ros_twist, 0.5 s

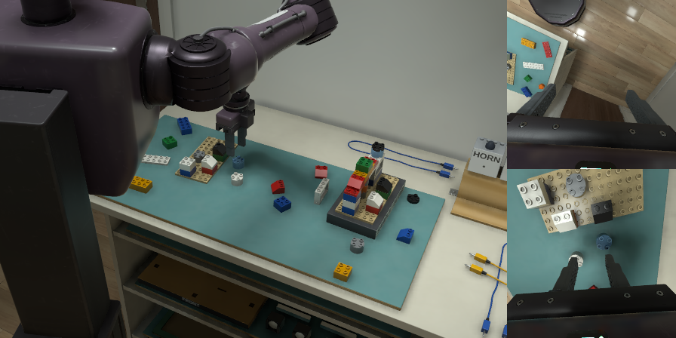R 502 -211 97, 0 0 -100, 91 -41 0, 42. L 433 354 455, 0 0 -100, 0 100 0, 110. Base. Camera -758 -415 991, 79 10 -60, 13 -99 1

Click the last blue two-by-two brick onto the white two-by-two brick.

right_twist: {linear: {x: -0.184, y: -0.197, z: -0.027}, angular: {x: -0.01, y: -0.01, z: -0.60}}
right_gripper: {position: 0.042}
left_twist: {linear: {x: 0.000, y: -0.002, z: 0.001}, angular: {x: 0.00, y: 0.00, z: 0.00}}
left_gripper: {position: 0.110}
cmd_vel: {linear: {x: 0.000, y: 0.000}, angular: {z: 0.000}}
